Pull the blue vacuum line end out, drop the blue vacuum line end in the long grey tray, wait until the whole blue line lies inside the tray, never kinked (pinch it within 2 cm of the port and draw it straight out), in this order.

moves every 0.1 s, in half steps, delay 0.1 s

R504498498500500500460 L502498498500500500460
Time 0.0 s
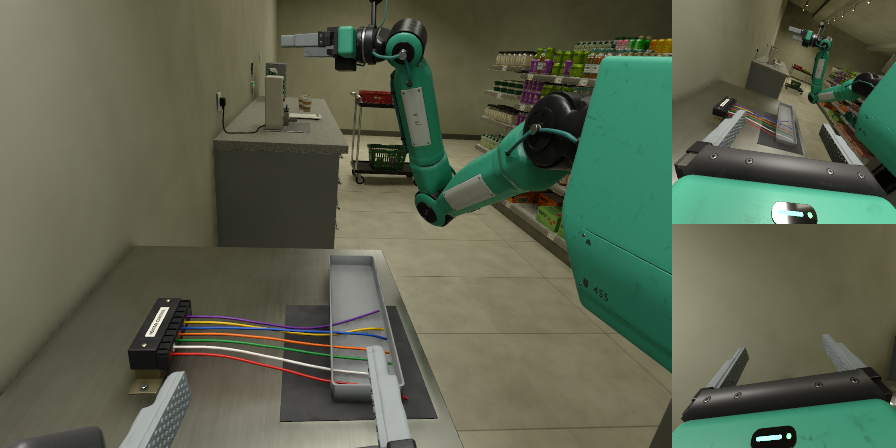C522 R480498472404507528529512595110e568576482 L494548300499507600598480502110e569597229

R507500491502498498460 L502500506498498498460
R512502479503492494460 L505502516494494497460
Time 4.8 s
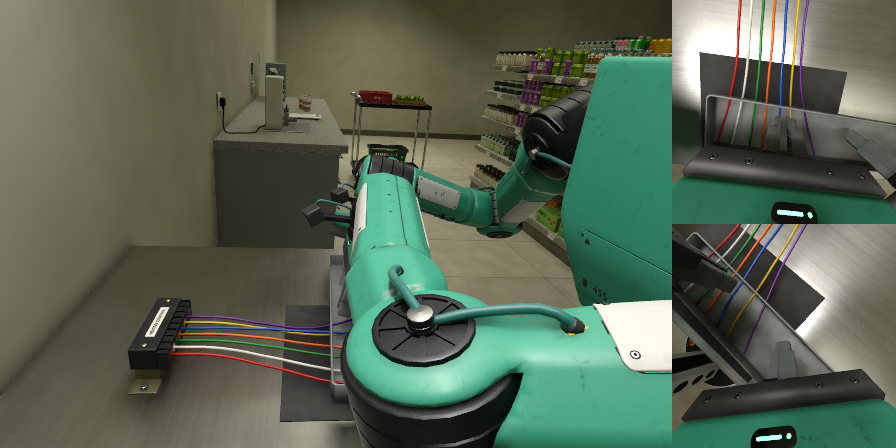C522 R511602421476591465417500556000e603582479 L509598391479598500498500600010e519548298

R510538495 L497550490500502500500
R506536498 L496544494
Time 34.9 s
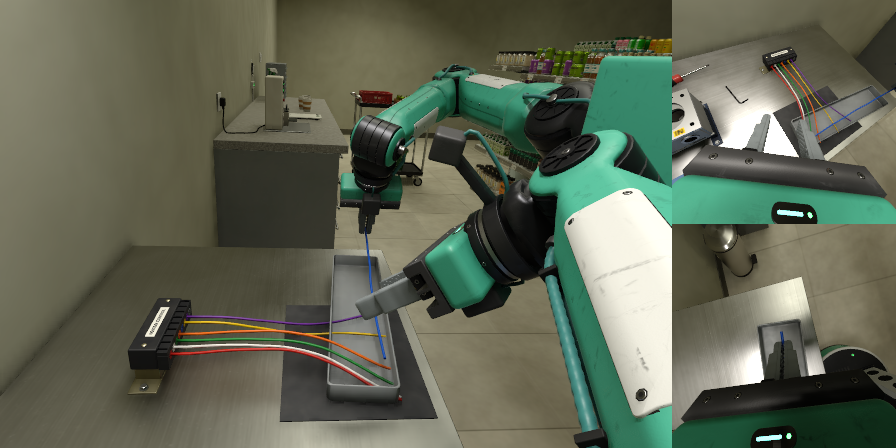C522 R521585447500591542600500500002e572516499 L513559341439567542556500583040e527534228

R502558498
R504552500
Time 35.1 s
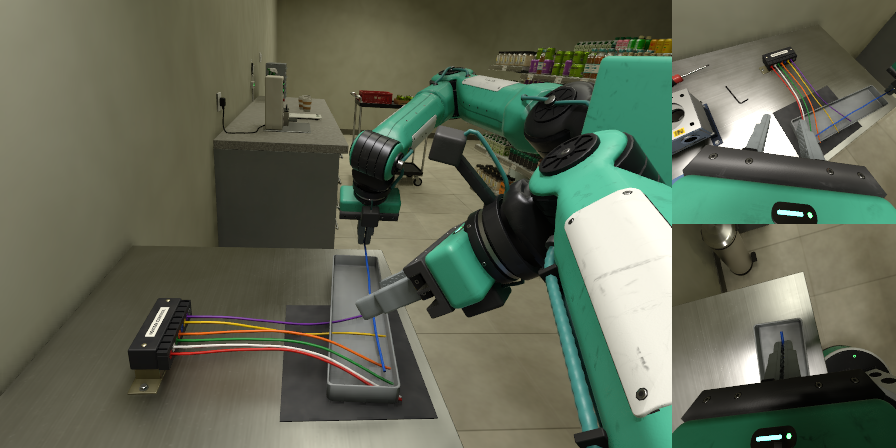C522 R521591448500591542600500500002e570518499 L513559341439567542556500583040e527534228

R504548500
R502544502
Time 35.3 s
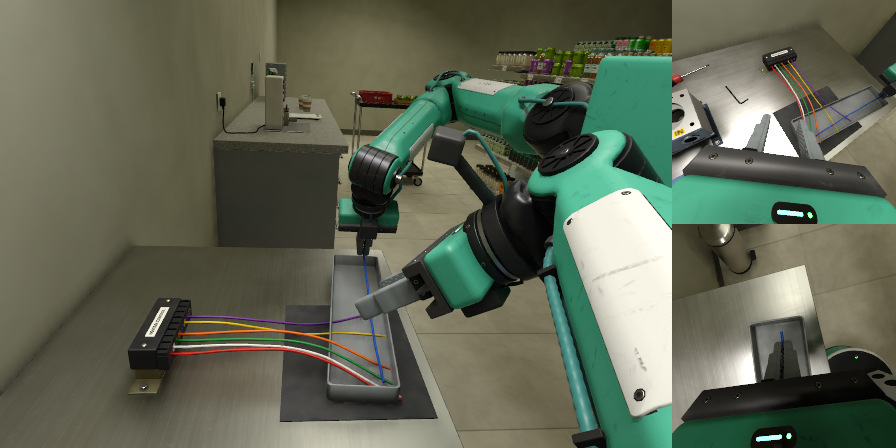C522 R521596448500591542600500500002e569520499 L513559341439567542556500583040e527534228

R502540502
R502534502
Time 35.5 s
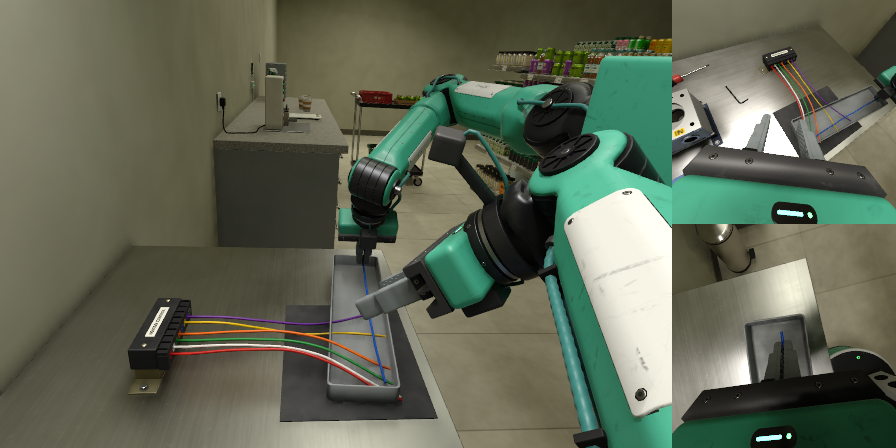C522 R521602448500591542600500500002e568522498 L513559341439567542556500583040e527534228

R502528502
R502516502
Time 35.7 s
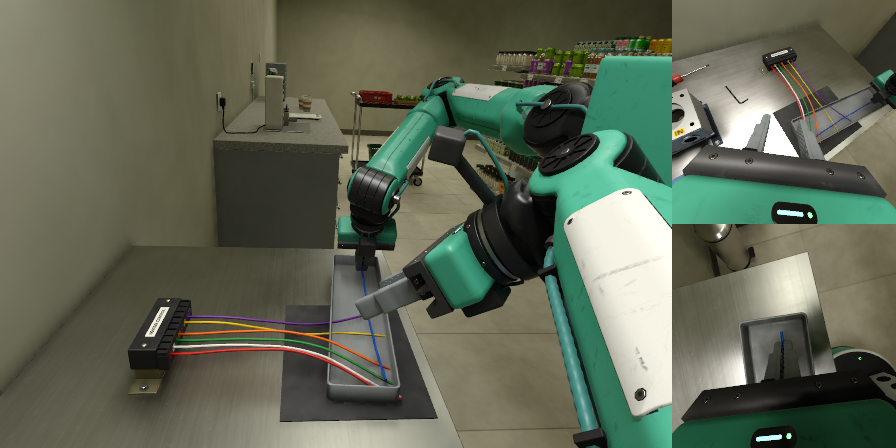C522 R521606448500591542600500500002e567523498 L513559341439567542556500583040e527534228

hold
hold
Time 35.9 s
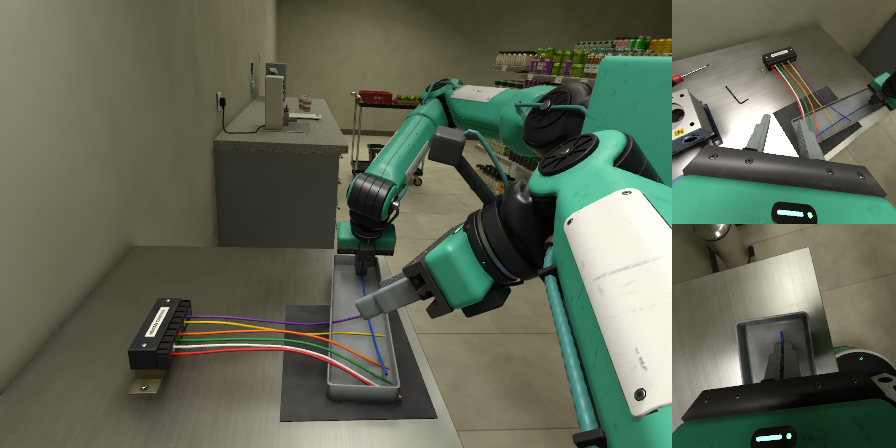C522 R521608449500591542600500500002e567524498 L513559341439567542556500583040e527534228

hold
R502498498500502500525
hold
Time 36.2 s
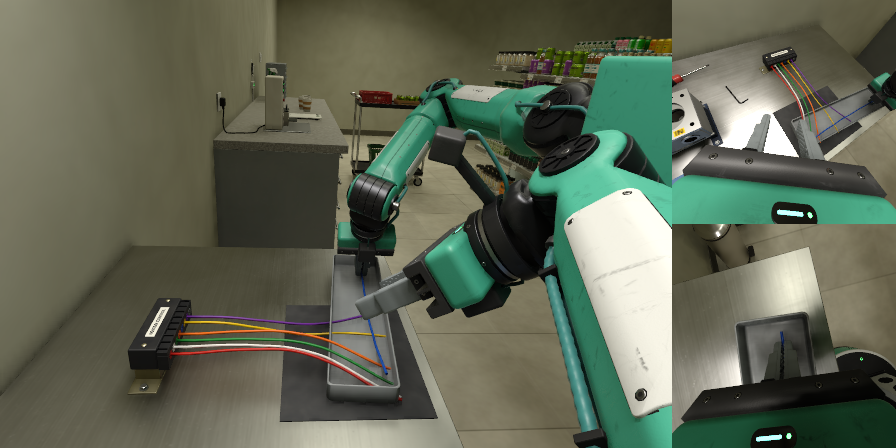C522 R521608449500591542600500500002e567524498 L513559341439567542556500583040e527534228

hold
hold
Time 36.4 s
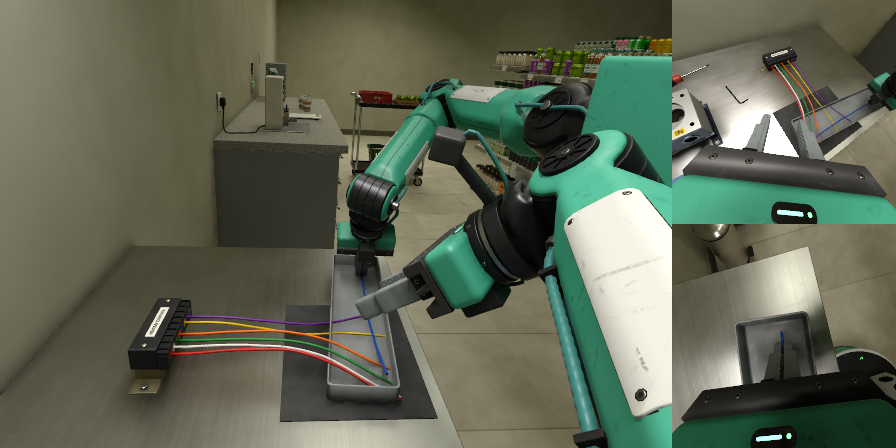C522 R521608449500591542600500500002e566524498 L513559341439567542556500583040e527534228

hold
hold
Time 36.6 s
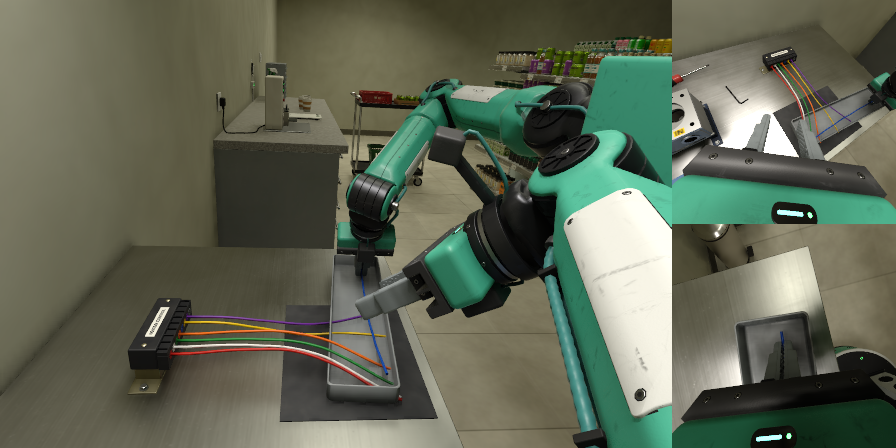C522 R521608449500591542600500500006e566524498 L513559341439567542556500583040e527534228

hold
hold
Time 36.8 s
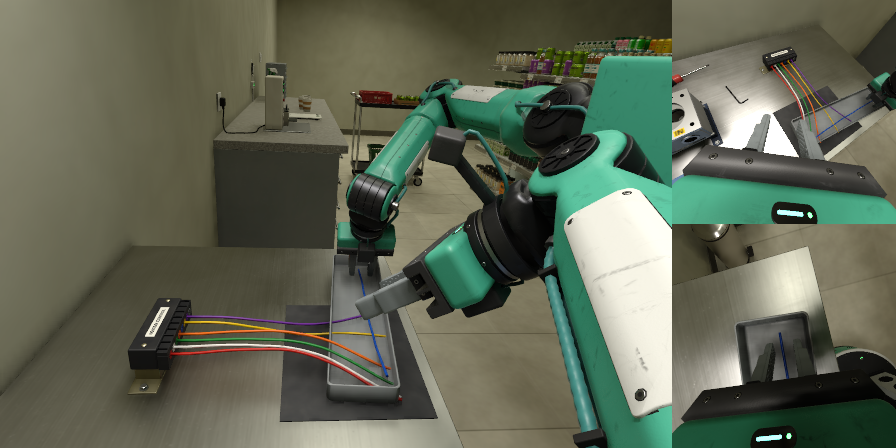C522 R521608449500591542600500500027e566524498 L513559341439567542556500583040e527534228

R502486496
R501468494
R503448490
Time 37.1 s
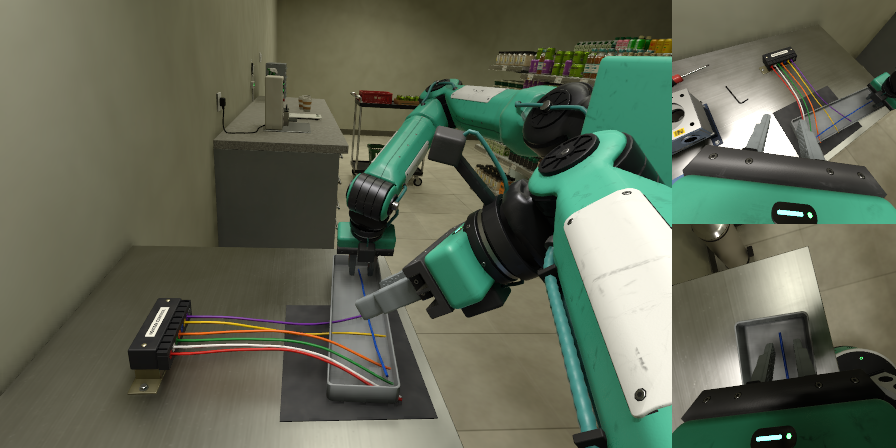C522 R521608449500591542600500500027e567524498 L513559341439567542556500583040e527534228

R503432484
R502416480500498500522
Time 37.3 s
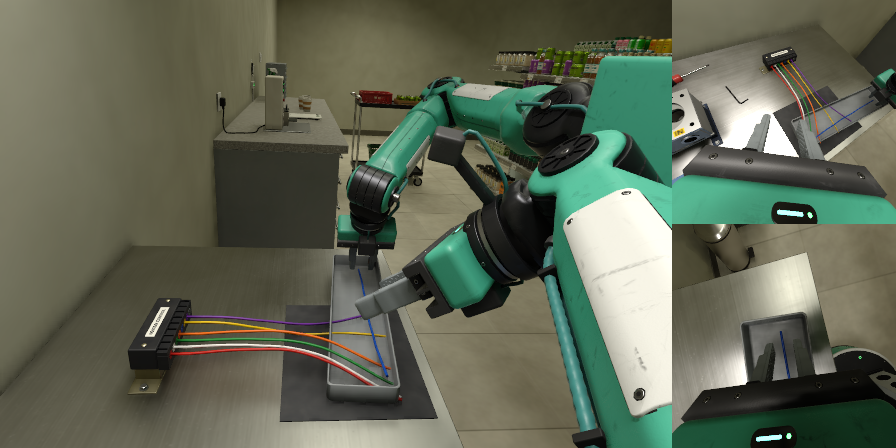C522 R521603448500591542600500500027e567522498 L513559341439567542556500583040e527534228

R502404476
R502402474
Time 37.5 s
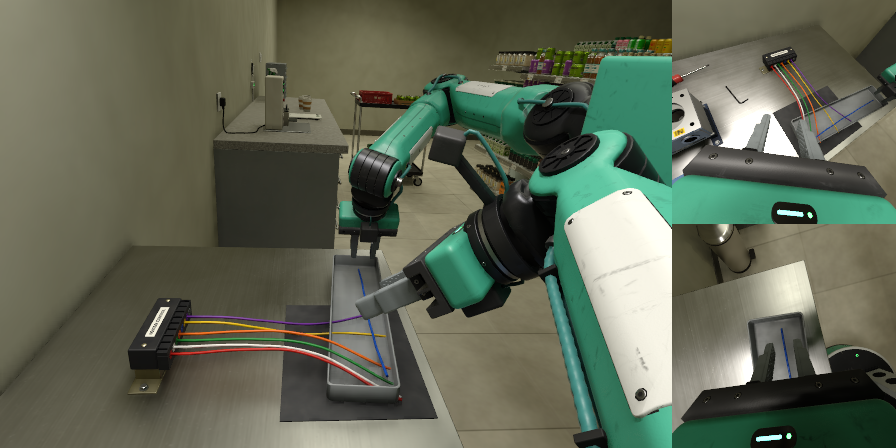C522 R521594446500591542600500500033e568521498 L513559341439567542556500583040e527534228

R502408476
R502422478
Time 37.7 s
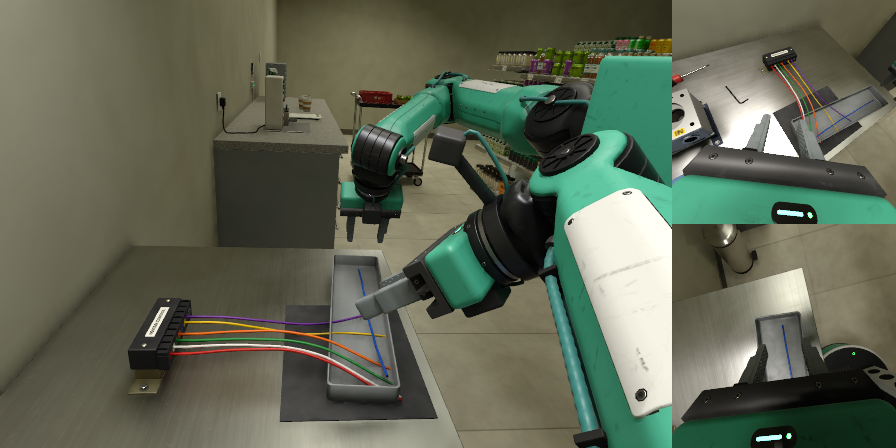C522 R521584443500591542600500500049e568520498 L513559341438567542556500583040e527534228

R502436482
R501456488
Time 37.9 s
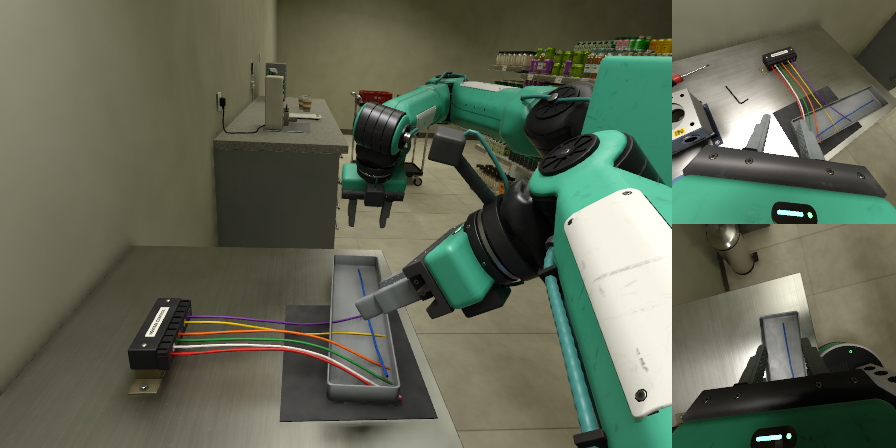C522 R521577441500591542600500500049e567521498 L513559341439567542556500583040e527534228

R501478494
hold
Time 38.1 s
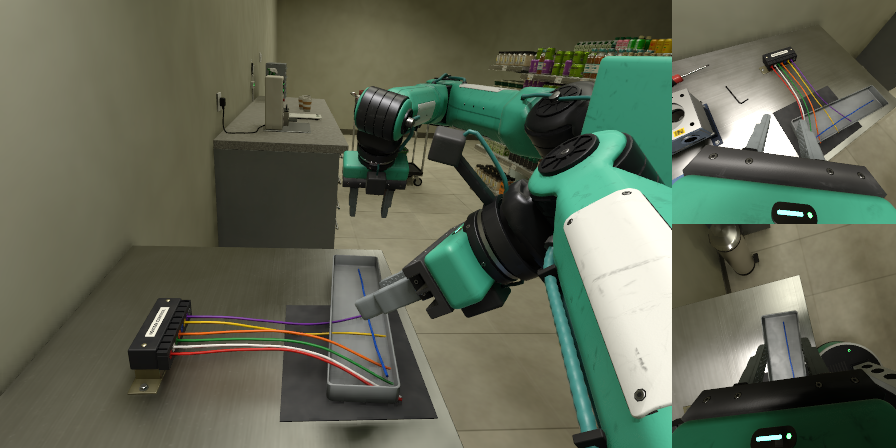C522 R521571439500591542600500500049e565522498 L513559341439567542556500583040e527534228

hold
hold
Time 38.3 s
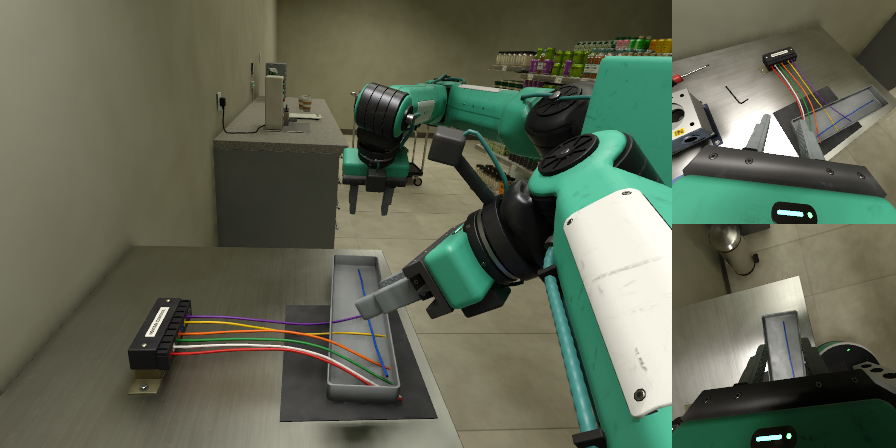C522 R521570439500591542600500500049e565523498 L513559341439567542556500583040e527534228

hold
hold
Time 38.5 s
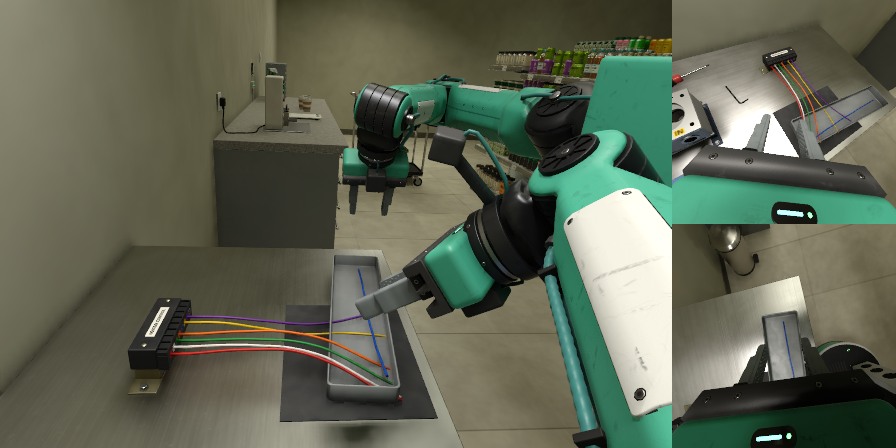C522 R521570439500591542600500500049e565523498 L513559341439567542556500583040e527534228

hold
hold
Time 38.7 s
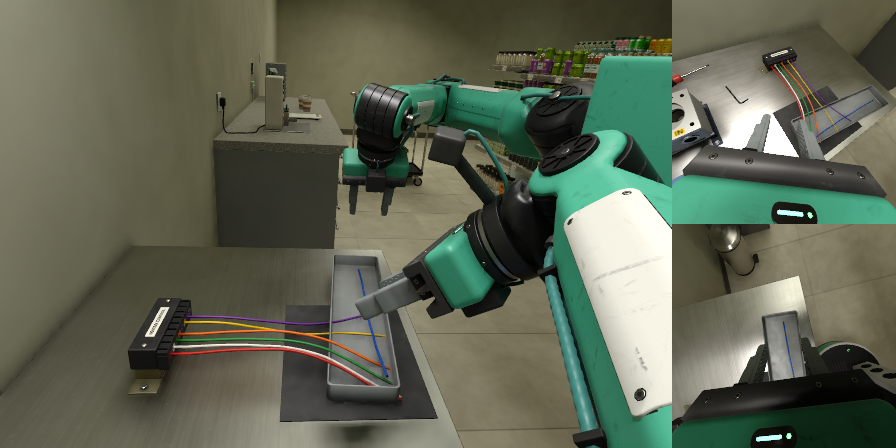C522 R521570439500591542600500500049e565523498 L513559341439567542556500583040e527534228

hold
hold
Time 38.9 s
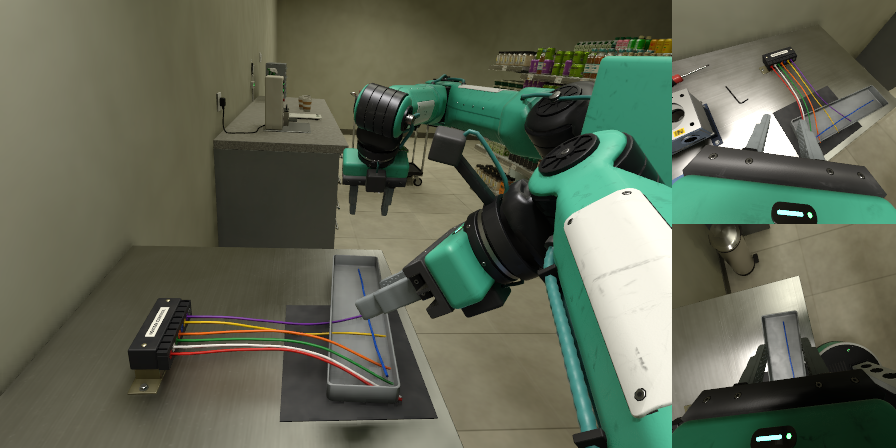C522 R521570439500591542600500500049e565523498 L513559341439567542556500583040e527534228

hold
hold
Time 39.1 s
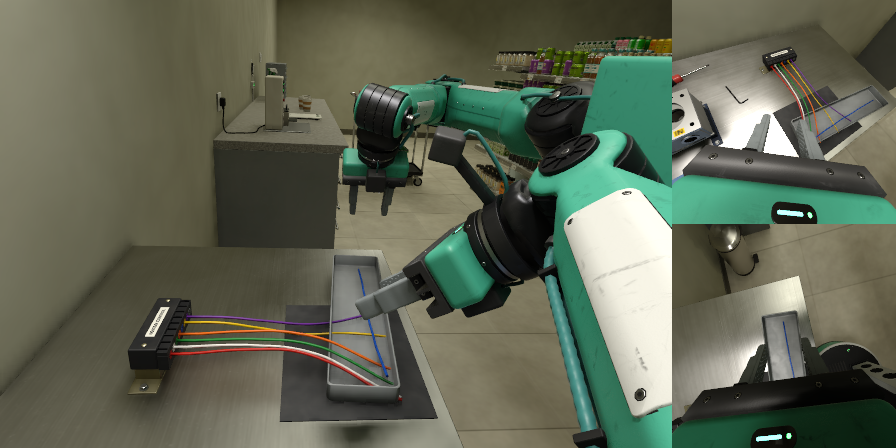C522 R521570439500591542600500500049e565523498 L513559341439567542556500583040e527534228

hold
hold
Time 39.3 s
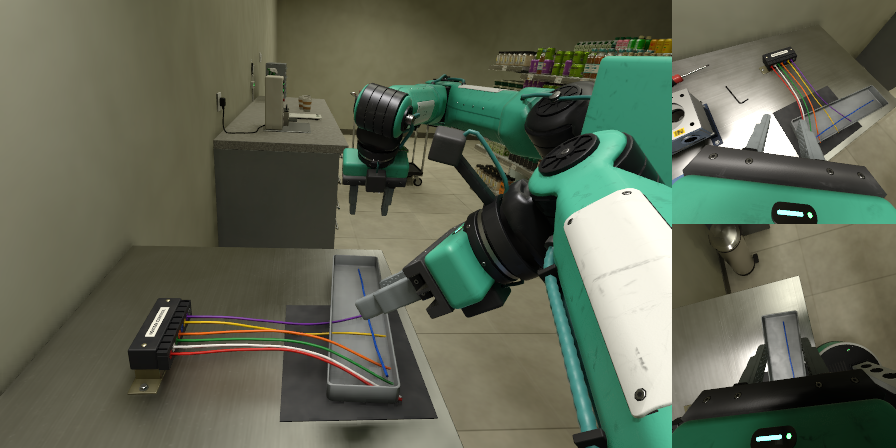C522 R521570439500591542600500500049e565523498 L513559341439567542556500583040e527534228

hold
hold
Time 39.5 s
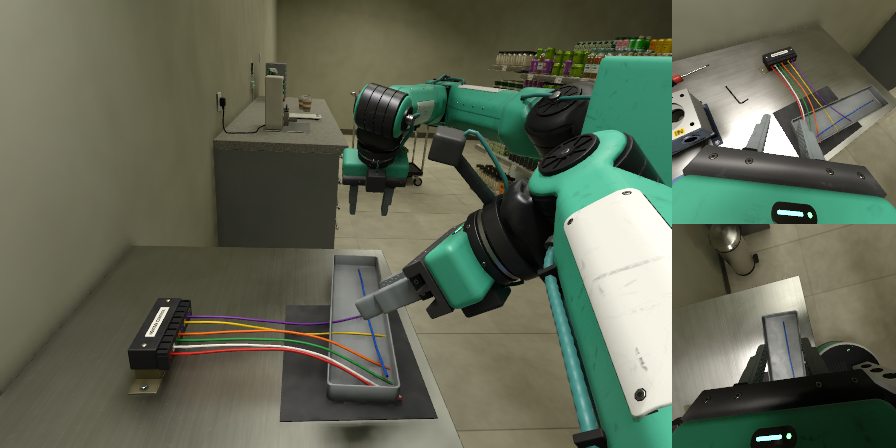C522 R521570439500591542600500500049e565523498 L513559341439567542556500583040e527534228

done
